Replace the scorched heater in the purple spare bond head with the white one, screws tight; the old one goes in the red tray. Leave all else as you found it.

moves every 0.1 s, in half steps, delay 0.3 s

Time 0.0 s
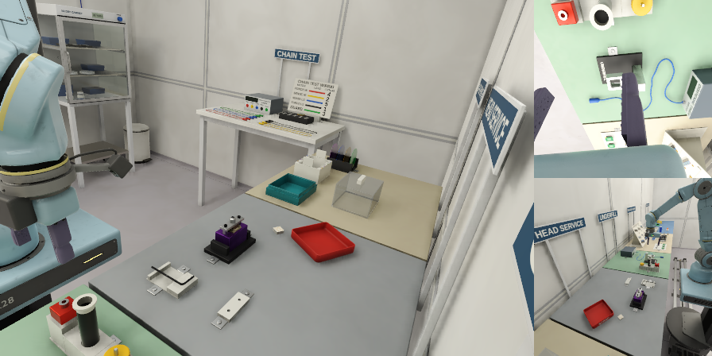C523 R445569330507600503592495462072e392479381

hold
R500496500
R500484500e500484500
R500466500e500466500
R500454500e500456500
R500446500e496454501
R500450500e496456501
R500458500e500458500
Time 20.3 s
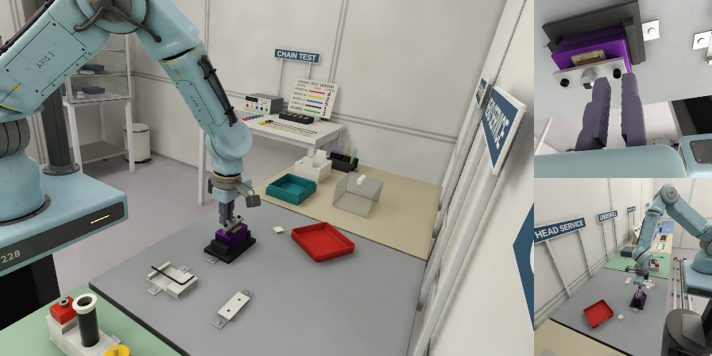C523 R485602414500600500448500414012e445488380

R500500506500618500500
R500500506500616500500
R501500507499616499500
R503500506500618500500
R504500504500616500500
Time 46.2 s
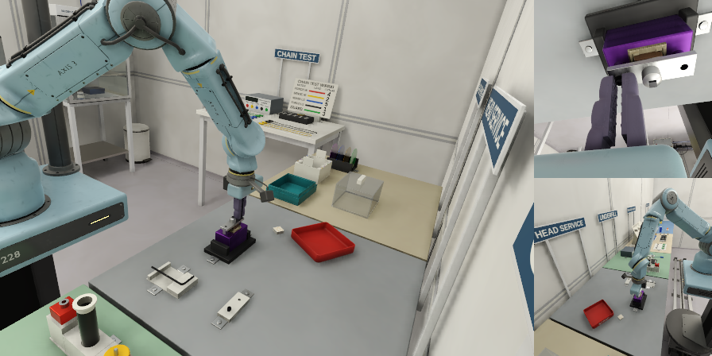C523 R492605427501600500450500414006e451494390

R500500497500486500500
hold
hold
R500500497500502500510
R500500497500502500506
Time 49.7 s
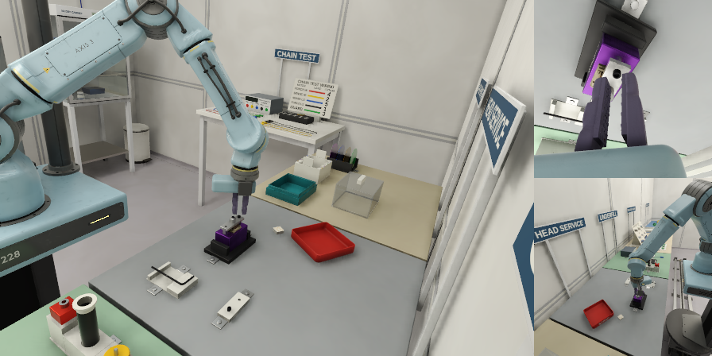C523 R494603428500600500599500514012e440491435

R496510496500612500500
R494512497501594499500
R497510500501570499500
R497508500500546500500
R499506501500528500488
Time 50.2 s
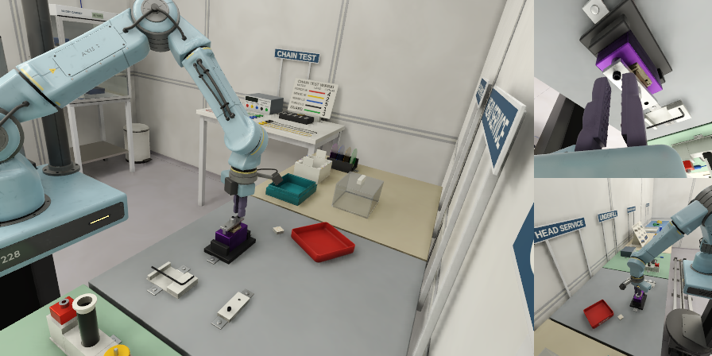C523 R493604426500600500551500414012e437498448

hold
R499500501500502500500
hold
hold
hold
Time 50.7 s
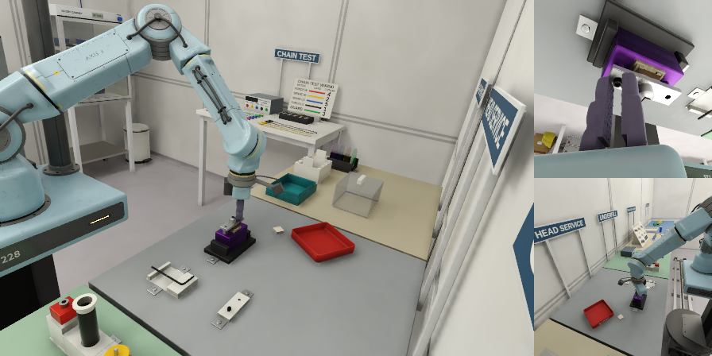C523 R493606426500600500512500401008e437502453

R500500497500486500500
R501500499500442500500
R501500499499404501500
R503500500499388501500
R503500500499386501500
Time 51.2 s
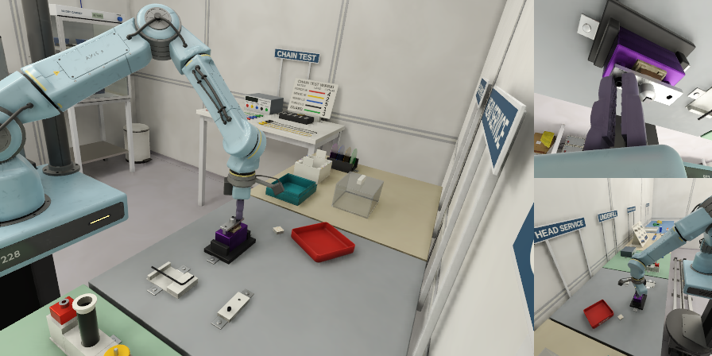C523 R493606426500600500516500401007e437502453

R501500501499384501500
R501500501500384500500
R500500503500384500500
R500500503499386501500
R500500503499386501500
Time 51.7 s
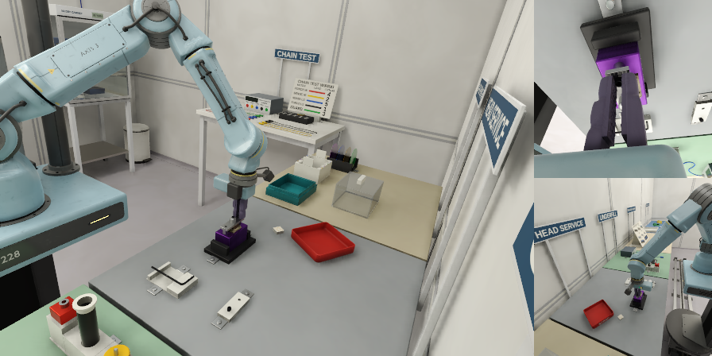C523 R493606427500600500591500458007e440495441

R497500503499386501500
R497500503500388500500
R497500503500388500500
R496500501500386500500
R496500501500386500500
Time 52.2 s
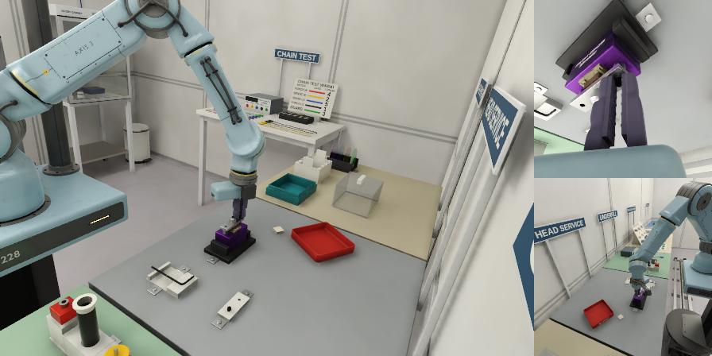C523 R493606428500600500586500551007e443490428

R496500501500386500500
R494500500500386500500
R496500498500386500500
R496500498500388500500
R496500498500388500500
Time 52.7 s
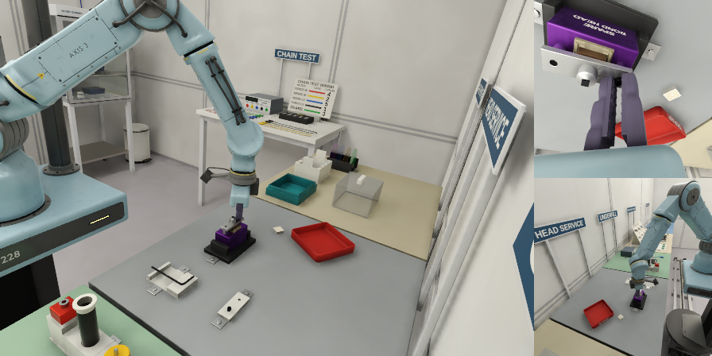C523 R492606428500600500486500599007e445489416

R497500497500386500500
R497498497500386500500
R497498497500386500500
R499498496499386501500
R499500496499386501500e507510464
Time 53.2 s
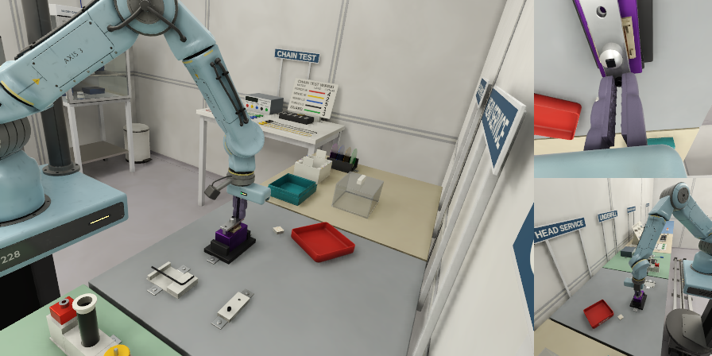C523 R492606428500600500411500546007e448490404

R500498497501386501500
R500498497501388501500
R500498497499390501500
R501498499499390501500
R501500499500392503500
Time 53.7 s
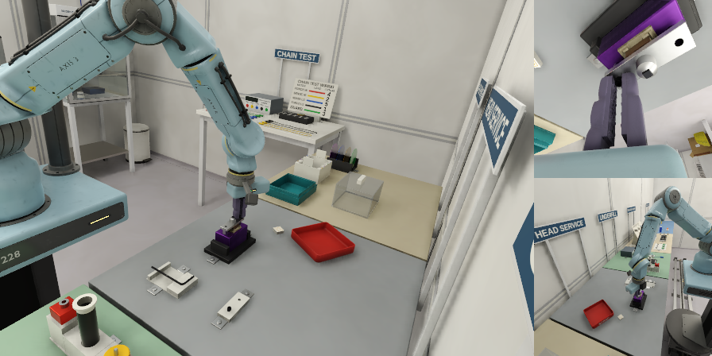C523 R492606427500600500423500436007e450492393

R501500499501394501500e514534444
R501500499501410501500e514538441
R501500499501432501500
R500500500500460500500
hold
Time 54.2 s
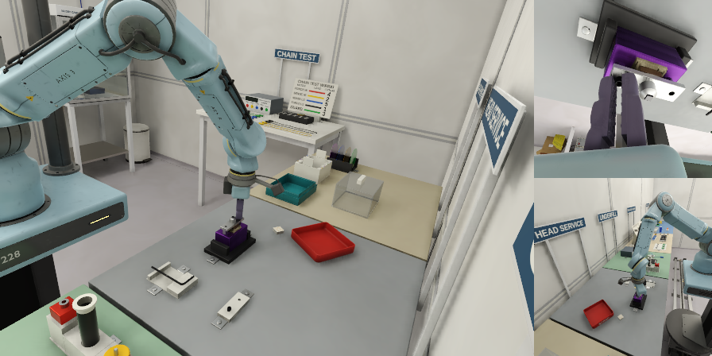C523 R493605427500600500515500401007e453498383

hold
R499500499499500501510
R499500499499500501506
hold
hold
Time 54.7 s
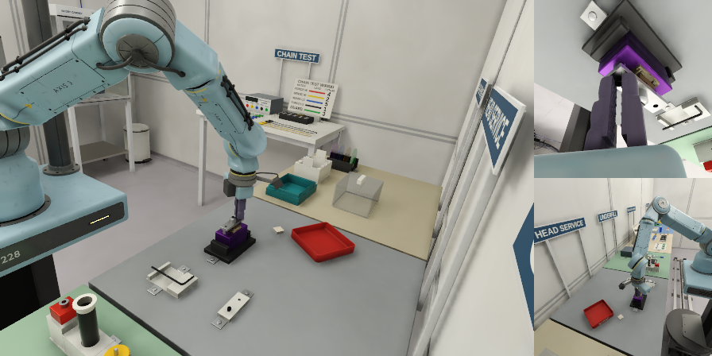C523 R493605427500600500546500411007e454501378

R500498500500506500500
R500494497500528500500
R500490497500554500500
R497488497500582500500e484464539
R496488498501602499500e479454554
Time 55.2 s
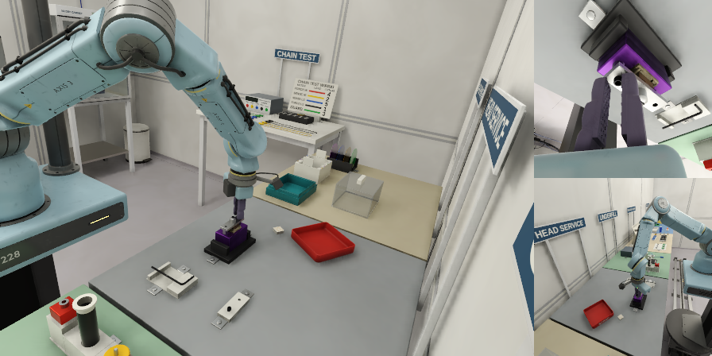C523 R493605427500600500546500411013e454501378

R494490503500610497500e482464549
R493498501500612500500e488478538
R494500503500610500500
R496498504500612500500
R497500506501614499500
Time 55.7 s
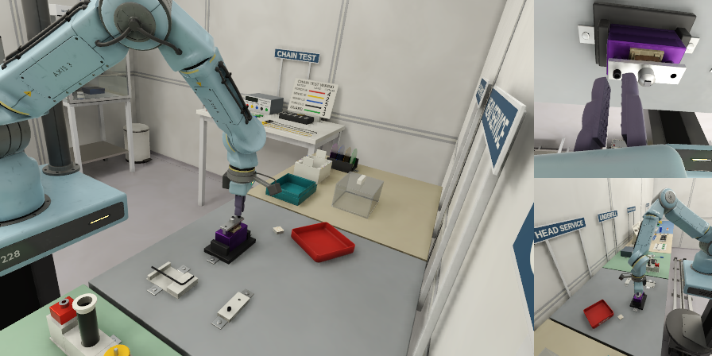C523 R492603426500600500480500402013e450493387

R500500506500616500500
R500500506500616500500
R500500506500616500500
R500500506500616500500
R504500507500616500500
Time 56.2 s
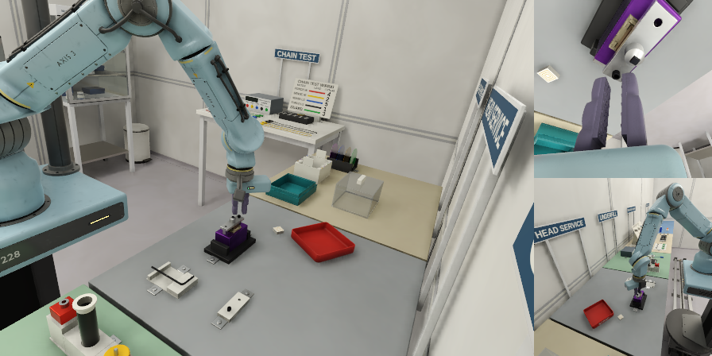C523 R491603427500600500405500469013e447489397

R505500506500618500500
R506500503500618500500
R504500502500618500500
R504500502500618500500
R506500500500616500500
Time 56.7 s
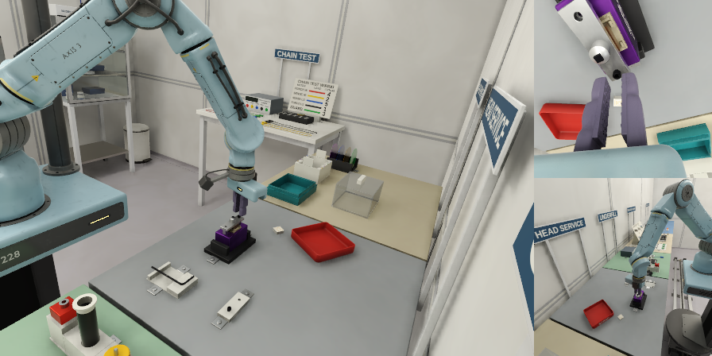C523 R492603428500600500428500570013e445487409

R506500500500616500500
R506500497500616500500
R504500496500614500500e491510552
R503500494500616500500
R503500494500616500500
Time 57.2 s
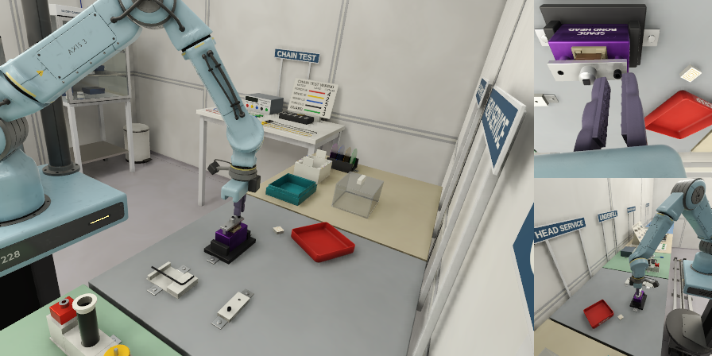C523 R493603429500600500531500595013e443488421

R502502493501618501500
R500502494500616500500
R499504496500614500500
R496508496501616499500
R497510494501604499500e496520534
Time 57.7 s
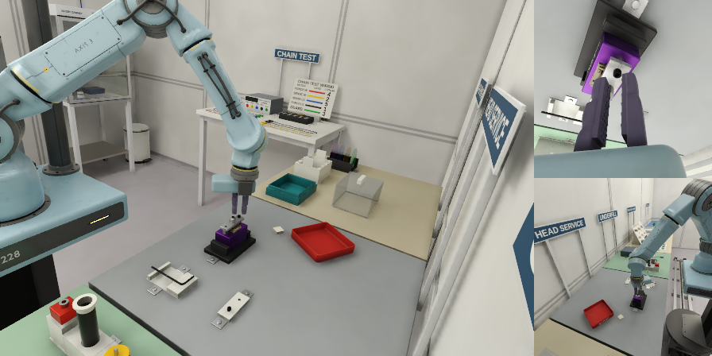C523 R494603427500600500599500516013e440491434

R496512496500582500500e499520525
R497510497500560500500
R499506501500536500487
R499502501500518500500
R499500501500506500500
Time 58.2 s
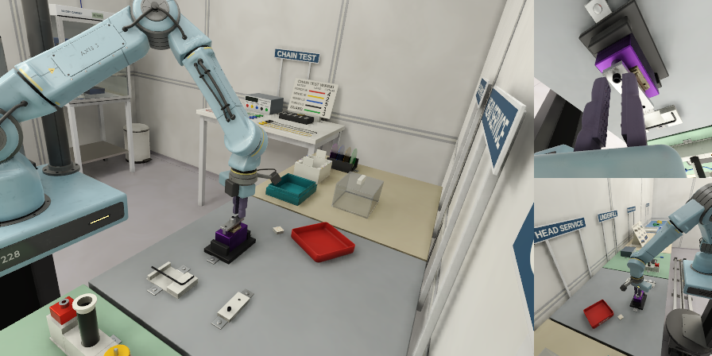C523 R494604426500600500566500425013e438496445

hold
R500500497500498500500
R501500499500464500500
R503502500500418500500
R503502500500392500500
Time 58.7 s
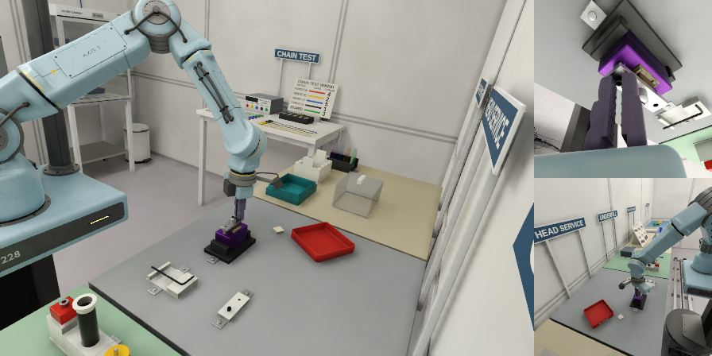C523 R493605427500600500545500411007e438498447

R501502501497384500500
R501502501497384500500
R500502503499384501500
R500502503499384501500
R500502503500384500500
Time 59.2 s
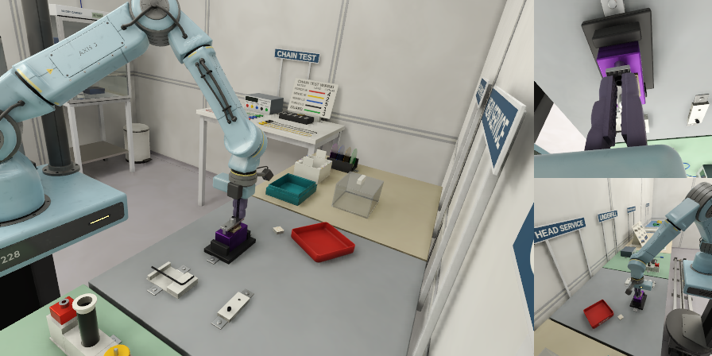C523 R493605427500600500593500462006e440493438

R498502504500384500500
R497502503500382500500
R497502503499384501500
R496502501499386501500
R496502501500384500500
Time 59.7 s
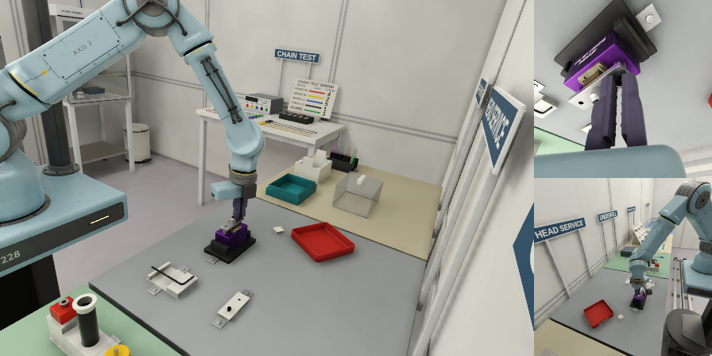C523 R493605428500600500577500564006e443490426

R496502501500384500500
R494502500500384500500
R494502500500384500500
R496500498500386500500
R496500498499386501500
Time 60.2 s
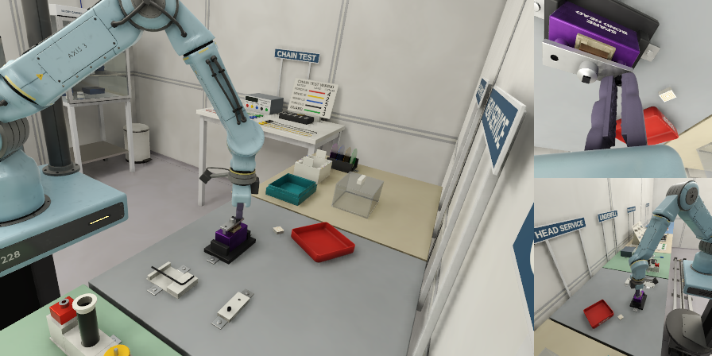C523 R493605428500600500490500600006e446489414

R496500496499386501500
R496500496500384500500
R497500497501386501500
R499500496500386503500
R499500496499384501500
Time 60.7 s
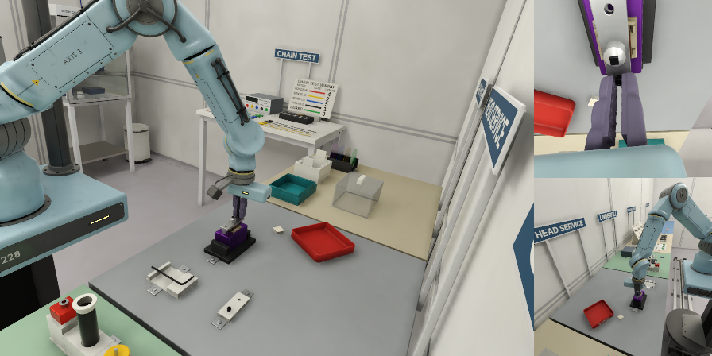C523 R492605428500600499404500528006e448490402

R500500494500384500500
R502500496501386501500
R502502496500390503500
R503502497499392501500
R501502499499390501500e515538440
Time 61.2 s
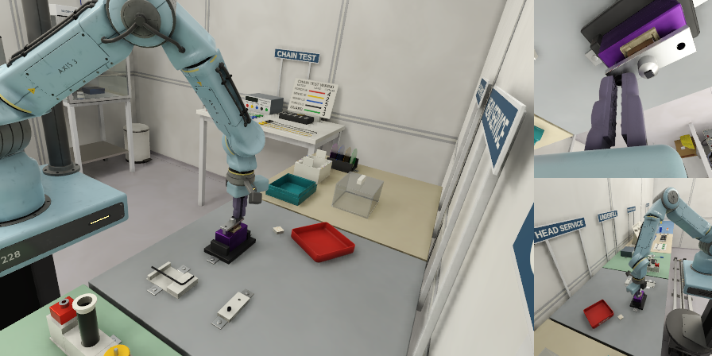C523 R492605427501600500430500429006e450493391

R501502499501400501500e518552424
R501502499501418501500e514542447
R501502499500446500500
R501502499499476501500
hold
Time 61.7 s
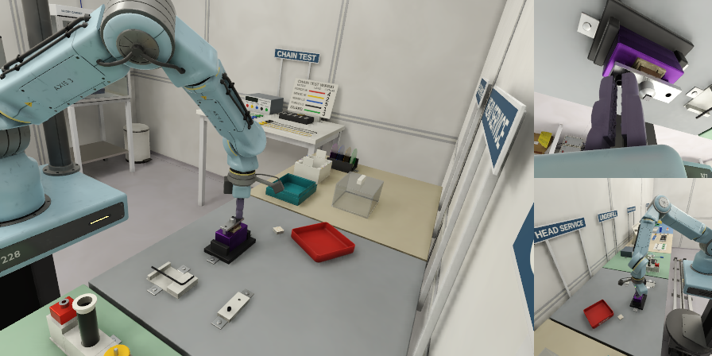C523 R493605427500600500523500403006e454501377

R501502499500500500500
hold
hold
R500502497500502500510
R500502497500502500506
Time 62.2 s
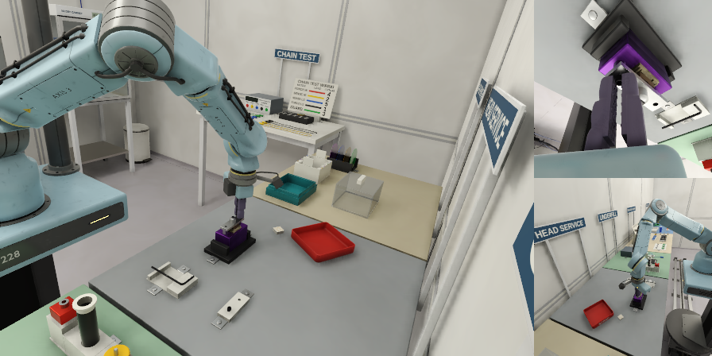C523 R493605427500600500547500412006e454504375

hold
R500500503
R500496500500516500500
R500492497500540500500
R497488497500568500500e488470525
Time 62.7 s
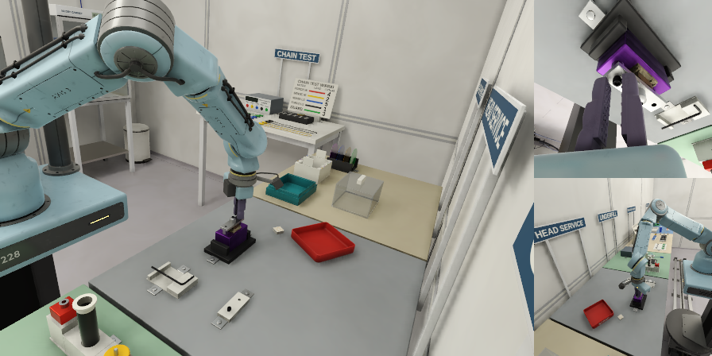C523 R493605426500600500546500411012e454504374

R494488500500594500500e479446563
R493490501500608500500e474438584
R496494501500610500500e480454573
R497498500500612500500
R497498503500616500500
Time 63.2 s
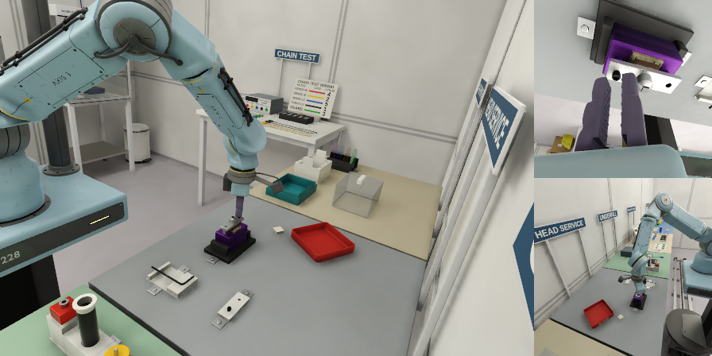C523 R492603426500600500490500400012e452497381

R494500505499616499500
R497500506499616499500
R498500507500616500500
R500500506500618500500
R501500507500616500500
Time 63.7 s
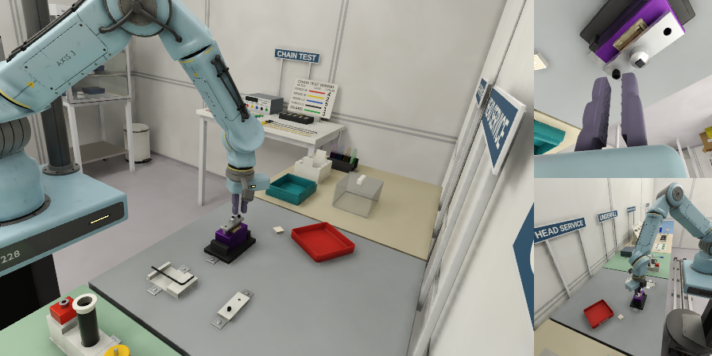C523 R491602427500600500413500451012e448489396

R503500506500618500500
R504500504500618500500
R504500504499618499500
R504500504499616499500
R506500503500616500500
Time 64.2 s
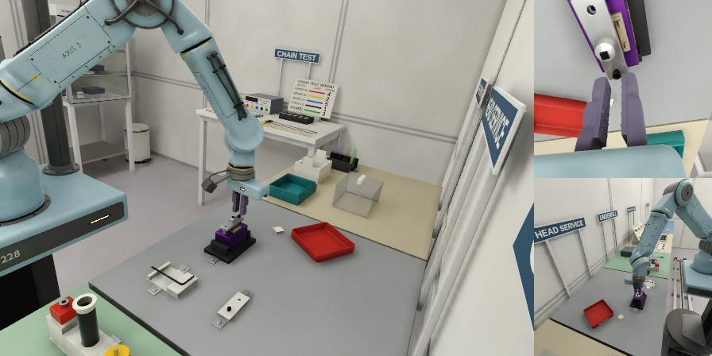C523 R491603428499600500423499564012e445487407

R506500500501616501500
R506500497500616500500
R506500497500616500500
R506500497500618500500
R504500496500618500500e489512550
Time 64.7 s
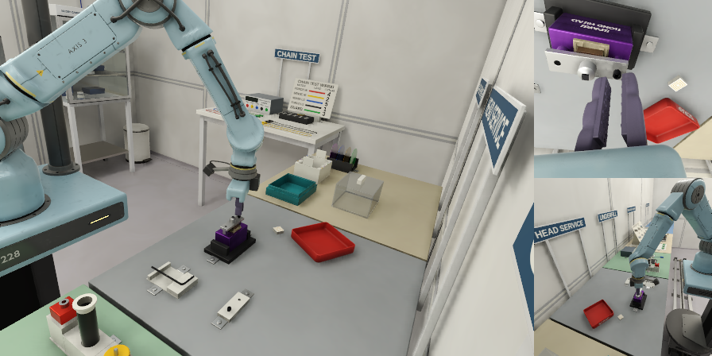C523 R493602429500600500521500598012e443487419

R503500494500616500500
R500502494500616500500
R500502494500616500500
R499502493501618499500
R497506494501616499500
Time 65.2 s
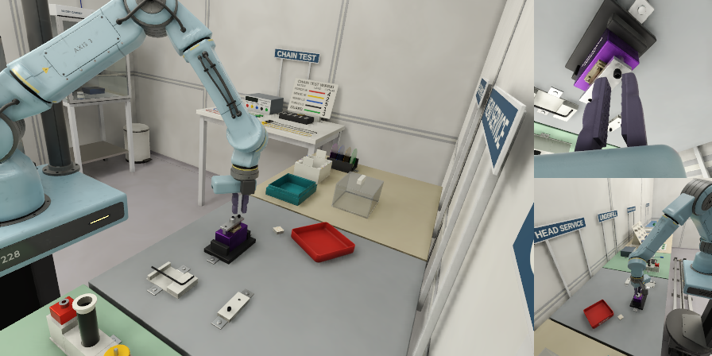C523 R494602428500600500593500536012e440490432

R497510494500610500500
R497512497500590500500
R499510499500566500500
R497506500500546500500
R497504503500526500488
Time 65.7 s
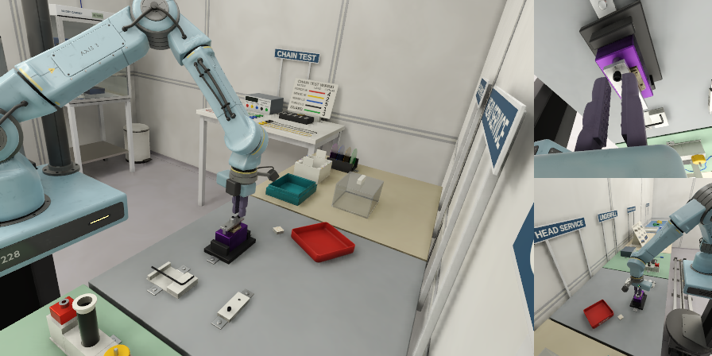C523 R494604426500600500570500429012e438496445

R497502500500510500500
hold
hold
hold
hold
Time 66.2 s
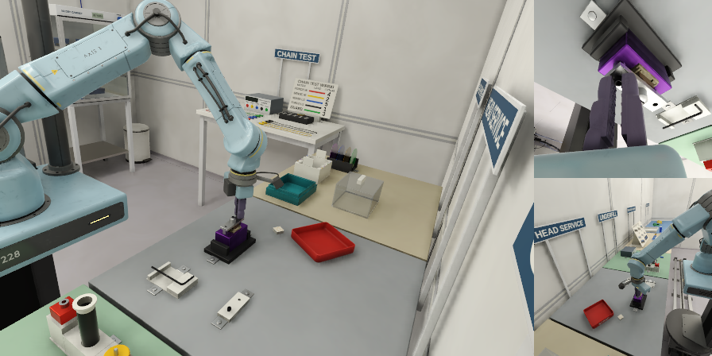C523 R493605426500600500546500411007e437499450

R501502499500482500500
R501502499500438500500
R501502501500402500500
R501502501500388500500
R501502501499386501500
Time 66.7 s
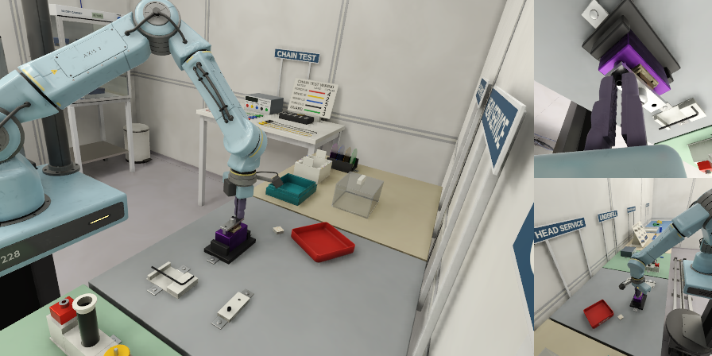C523 R493605427500600500554500416006e438499449

R500502503499386501500
R500502503500384500500
R500502503500386500500
R498502504499388499500
R498502504499388499500
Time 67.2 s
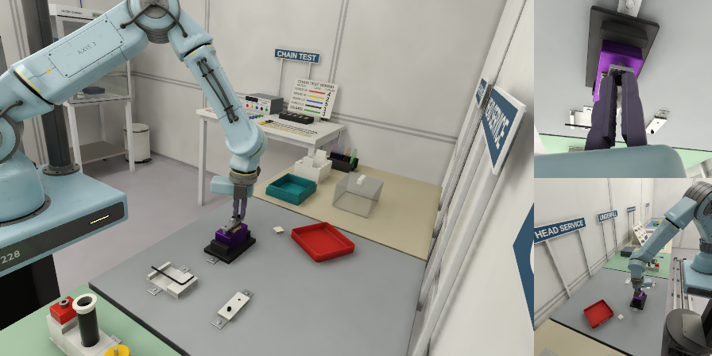C523 R493605427500600500600500505006e440493437

R497502503499386501500
R497500503499388501500
R497500503500388500500
R496500501500388500500
R496500501500388500500
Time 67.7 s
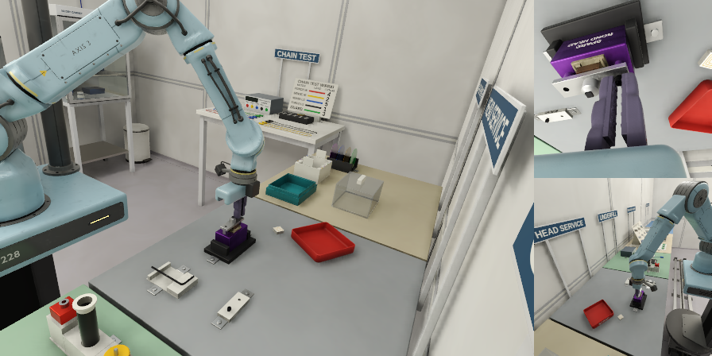C523 R493605428500600500545500589006e443489424

R496500501500390500500
R496500498500388500500
R496500498500388500500
R496500498500388500500
R497500497500388500500
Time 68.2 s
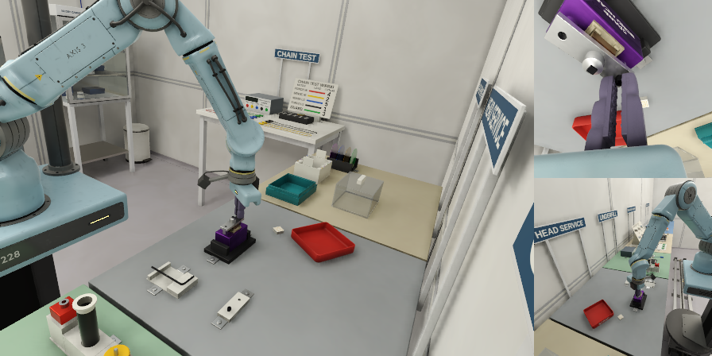C523 R492605428500600500454500589006e446489413

R497500497499388501500
R497500497499390501500
R499500496500388500500
R499500496501386501500
R500500497500388503500
